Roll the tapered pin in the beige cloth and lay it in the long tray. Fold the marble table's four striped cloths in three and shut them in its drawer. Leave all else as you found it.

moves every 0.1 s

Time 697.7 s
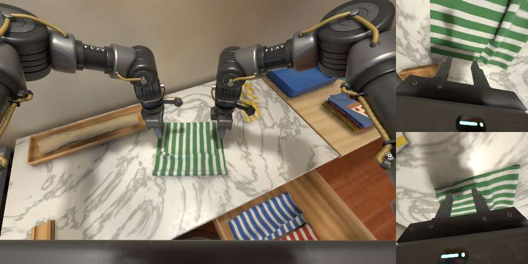C554 R522644355500600500500500400045e569541332 L463644355500600500500500400046e417542330 E500554

R500503505 L499502505
R500506511 L498505512
R499508518e488505500 L498508518e510504502
R498510523 L498510522
R497510524 L498510525
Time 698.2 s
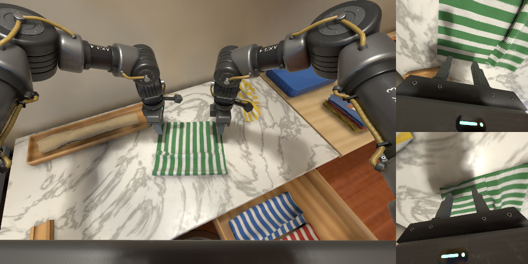C554 R521646362500600500500500400045e564543333 L462646362500600500500500400046e420543331 E500554

R498510523 L497510524
R499511520 L497511520
R499512516500499500500e488518499 L498511516
R499513510e492519499 L499513510
R499515504500500500500 L500514505
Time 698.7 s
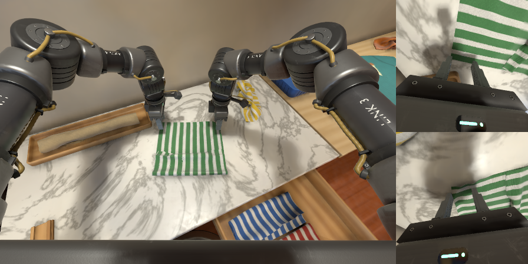C554 R521653372500600499501499400045e557552332 L461653372500600500500500400046e426550332 E500554

R500515501 L500514501
R500513500 L500512500
R500507500 L500507500
L500503500
hold
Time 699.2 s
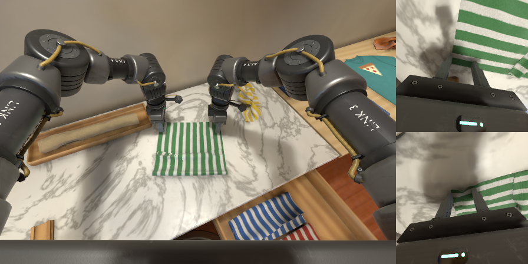C554 R520658372500600500500500400045e556556332 L461658372500600500500500400046e428554332 E500554

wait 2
R500500500 L500500500
R500502500 L500502500
R500504500 L500504500
R500505500 L500505500
R500505500 L500504500
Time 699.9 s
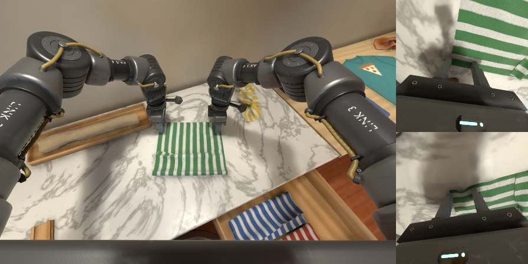C554 R520659372500600500500500400045e555557332 L461659373500600500500500400046e428555332 E500554

L500503499
L500504500
hold
L500503500
R500503500
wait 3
L500502500
hold
hold
R500503499500500500497 L500503500500500500497
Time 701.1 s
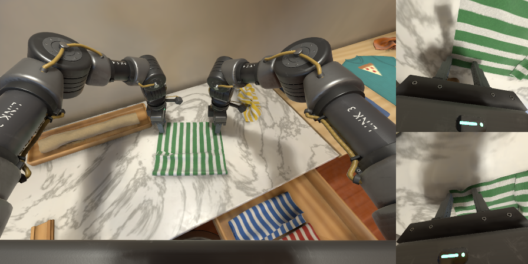C554 R520659372500600500500500400045e555557332 L461659373500600500500500400046e428555332 E500554

R500502499 L500503499
R500502498500500500494 L500502498500500500493
R500503498 L500502498
R500503498500500500496 L500503498500500500497
R500503497 L500503497
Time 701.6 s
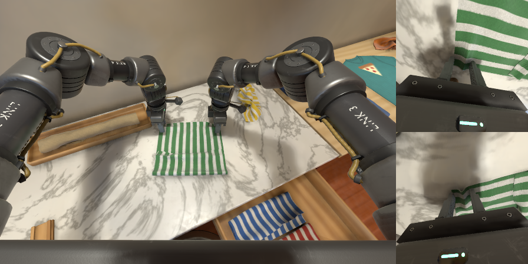C554 R520659372500600500500500400035e556557332 L461659372500600500500500400036e428555332 E500554

R500502497499500500497 L500502497500500500496
R501503497
R501503498500500500496 L499503498500500500497
R501503497
R500502497500500500496 L500503497500500500496
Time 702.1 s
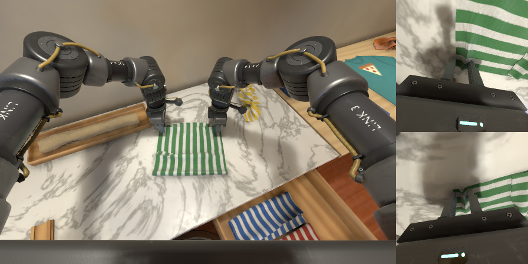C554 R520659370500600500500500400028e557557332 L461659371500600500500500400028e427555332 E500554

R500503497 L500502497
R500503498500500500497 L500503498500500500496
R500503497 L499503498
R500502498499500500496 L499503498500500500497
R501503497 L500502498
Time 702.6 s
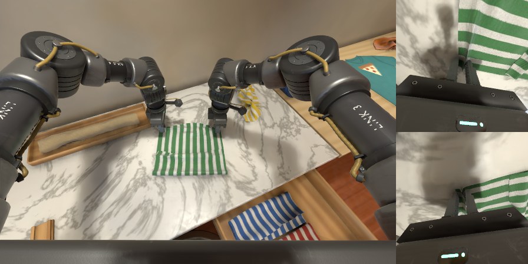C554 R520659369500600500500500400017e558557333 L461659370500600501500501400017e425555332 E500554

R500503498500500500497 L500503498500500500496
R500503497 L499503497
R500503497500500500493 L499503497500500500493
R500502495499500500493 L500502495499500500493
R500503495500500500495 L500503496499500500495
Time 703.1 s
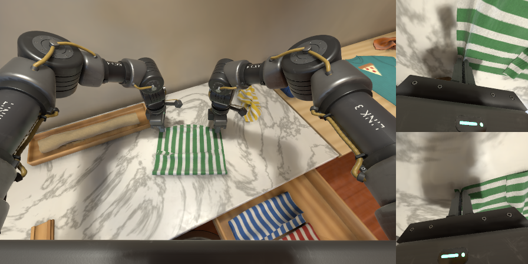C554 R520659368500600500500500400004e559556333 L461659369500600501500501400003e424554332 E500554

R500503497500500500500 L499503497
hold
R501503499 L499502499
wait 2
L500503500
hold
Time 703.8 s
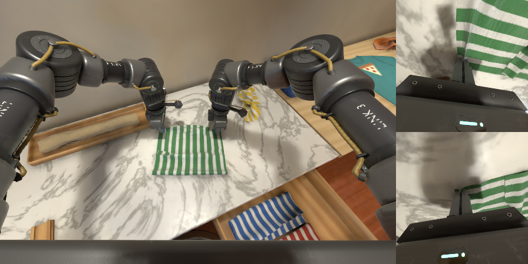C554 R520659367500600500500500400002e560556333 L461659367500600500500500400002e424554332 E500554

hold
R501497497498500500500 L500497497
R502492495 L501491494498500500500
R502486494497500500500 L501486493
R501483492497500500500 L502484492497500501500
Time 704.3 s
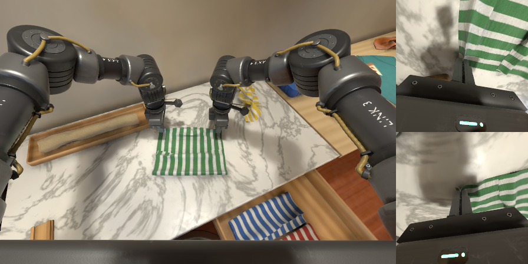C554 R521655365500600497500497400002e561554332 L461655365500600498500498400002e423552331 E500554

R501482491497500500500 L502484490497500501500
R501485489497500500500 L501485489497500500500
R501487487 L500486487497500500500
R500488485498500500500 L500488485
R500489482497500499500 L500489482498500500500
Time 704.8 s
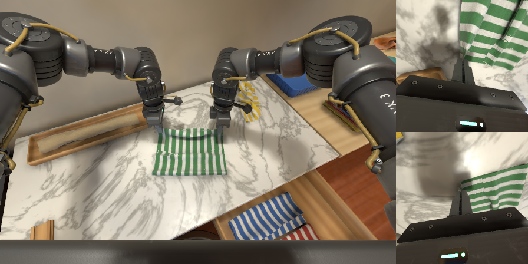C554 R521648359500600494500494400002e565548333 L462648359499600494500494400002e420546331 E500554

R501489482 L501490481498500500500
R500490482498500500500 L500489481497500500500
R500491481498500500500 L500490481
R500493481497500500500 L501494482498500500500e493493499
R500496482 L500497482498500500500e494494499
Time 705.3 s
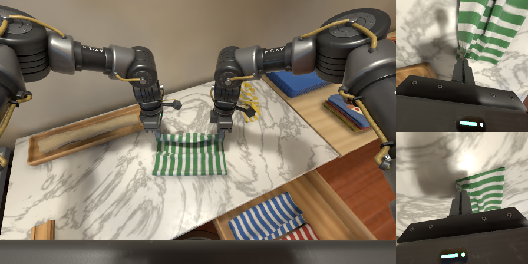C554 R521644348500599490500490401002e569545333 L462644348500600491500491400002e416543330 E500554

R500500482 L499500482
R500503482 L500503482
R499504483 L501505483
R500507483e503503500 L500506483
R500508482e502503500 L500507483
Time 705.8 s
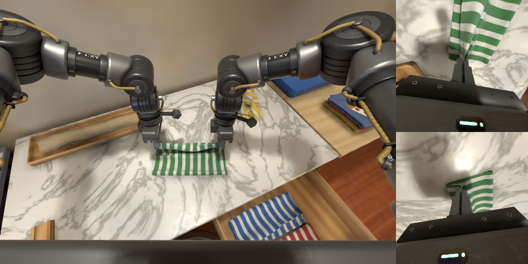C554 R521645339501599489500489401002e572546332 L462645339500600490500490400002e413543330 E500554

R500507483 L500508484
R500507486 L500508486
R500509488501500500500 L500509488501500500500
R500510490 L500510489
R500510491502500500500 L500510490502500500500
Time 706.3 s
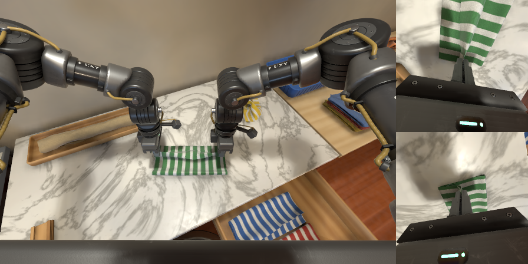C554 R521650333500600491500491400002e573549332 L462650332500600491500491400002e411547329 E500554

R500511491 L500510492502500500500
R500511491502500500500 L500510492502500500500
R500510492502500500500 L500511492502500500500
R500509493502500500500 L500510493
R500505495 L500505495
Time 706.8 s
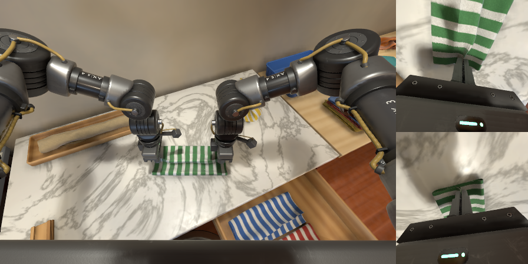C554 R521655328501600494500494400002e573553332 L462655329500600495500495400002e411552329 E500554

hold
R500500500 L500500500
hold
hold
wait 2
R500499501501500501519 L500499500502500500519
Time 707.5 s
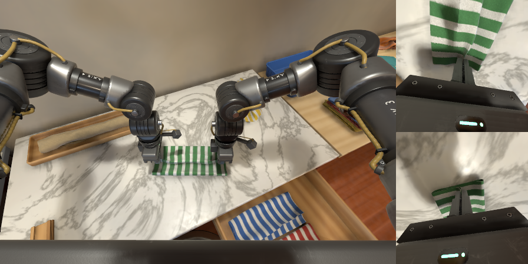C554 R521655328501600495500495400002e573554332 L462655328500600495500495400002e411552329 E500554

R499498502503500501540 L500498501503500499540
R499498500 L501498500503500499500
R498499497502500500540 L502499498502500500540e503496501
R497500495502500500529 L502500495501500500540
R496500494501500500536 L503500494501500500540
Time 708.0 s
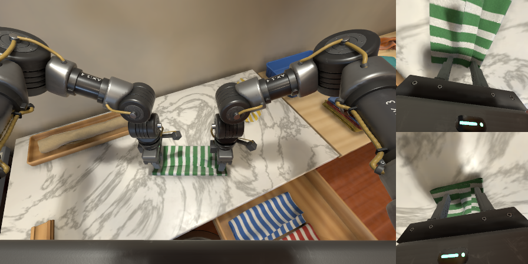C554 R521655328500600499500499400064e573554332 L462655328500600499500499400049e412551329 E500554

R496500493 L504500493501500500537
R496500493501500500519 L504500493501500500535
R497502494 L503501494
R498503496 L502502496
R499504498 L501504497
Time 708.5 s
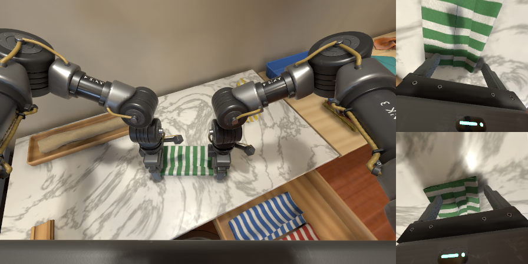C554 R519655325500600500500500400098e571555333 L464655325500600500500500400098e413552330 E500554

R500505499 L500505498
R500506499 L500506499
R500505499 L500505500
L500503500
R500501500
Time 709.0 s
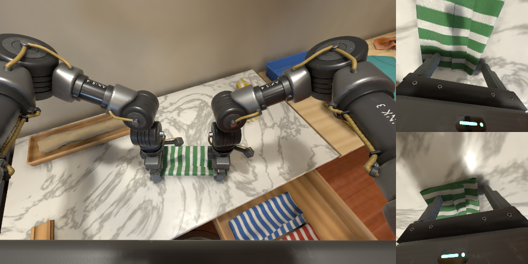C554 R519658324500600500500500400098e570557332 L464658324500600500500500400098e413554330 E500554

hold
hold
hold
R500498499 L500498499
R500496497 L500497498500501501500
R500496496 L500497496
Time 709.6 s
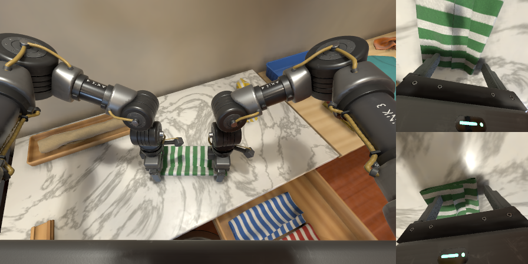C554 R519658324500600500500500400098e570556332 L464658324500600500500500400098e414554330 E500554

R500498495 L500498494
R500499495 L500499494
R500500494 L500499494
R500501494 L500500494
R500501494 L500501494
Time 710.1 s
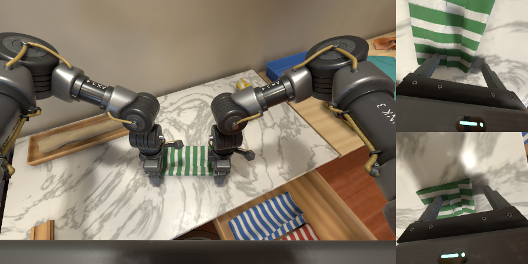C554 R519657321500600500500500400098e570556332 L464657321500600500500500400098e414554330 E500554

R500502496 L500502495
R500502497 L500503497
R500502498e496499500 L500502498
R500501497 L500501497
R500500497 L500501496
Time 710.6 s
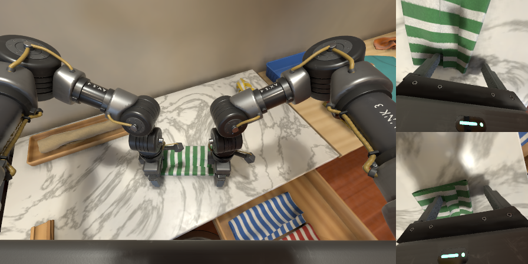C554 R519658319500600500500500400098e569556332 L464658319500600500499500400098e414555330 E500554

R500500496 L500500496
R500500496 L500500496
R500500496 L500500496
R500500496 L500500496
R500500496 L500500496
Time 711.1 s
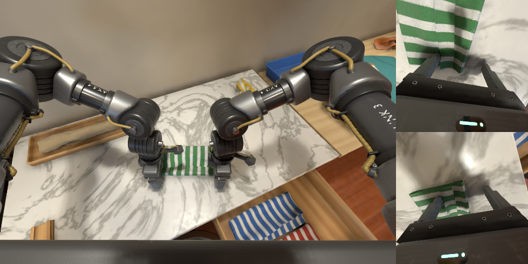C554 R519658317500600500500500400098e569557332 L464658317500600500499500400098e414556330 E500554

R500500496 L500500496
R500500496 L500500496
hold
hold
hold
R501500498 L500499499
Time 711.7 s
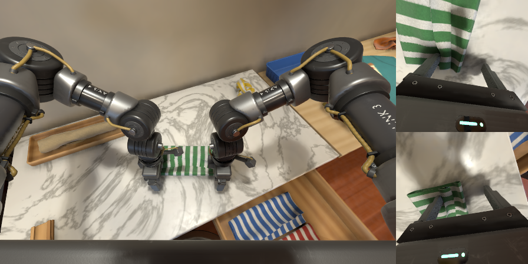C554 R519658316500600500500500400098e569557332 L464658316499600500499500400098e415556330 E500554

R501499496500499499500 L500498497
R501499495 L501498496500499499500
R500499496 L501498496
R500498496 L500498497
R500498497 L500498497
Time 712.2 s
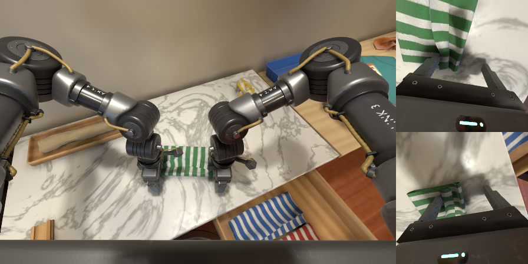C554 R519657314500600500501500400098e568557332 L464657314500600500500500400098e414556330 E500554

R500498497501500500500 L500498497
R500498497 L500497496
R500497496 L500497496
R500497496 L500498497
R500497496 L500498497
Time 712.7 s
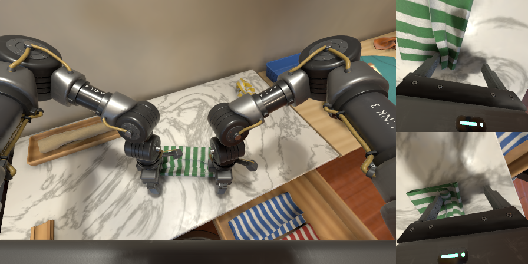C554 R519656312500600501501501400098e567556333 L464656313500600500500500400098e414555330 E500554

R500498496 L500497496
R500498496 L500497496
R500497496 L500497496e504494501
R500497496 L500497496e503495501
R500497496 L500497496
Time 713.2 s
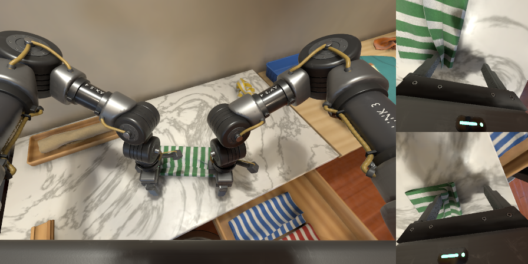C554 R519655310500600501501501400098e566556333 L464654311500600500500500400098e416553330 E500554

R500498496 L500498495
R499498496 L500498496
R500498495 L500498495
R500498495 L500498495
R500498495 L500498495
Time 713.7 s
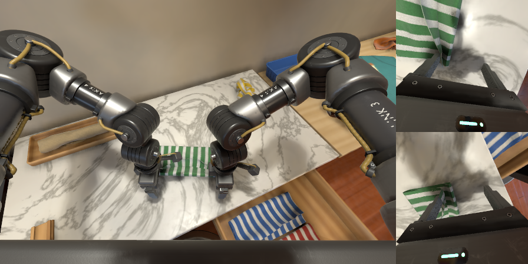C554 R519654308501600501501501400098e566555333 L464653308500600500500500400098e416553330 E500554

R500498495 L500498495
R500499494 L500499495
R500500494 L500500494
R500501493 L500501493
R500501493 L500501493
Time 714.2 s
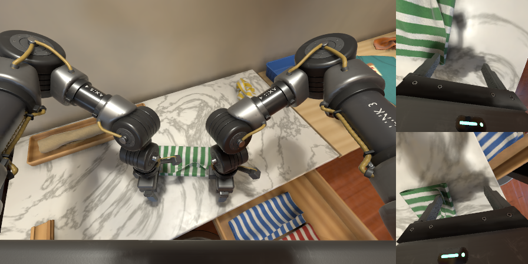C554 R519653305500600501501501400098e564556333 L464653305500600500500500400098e417554331 E500554

R500501494 L500502494
R500502496 L500503496
R500504498 L500504497
R500505499 L500505498
R500506499 L500506499
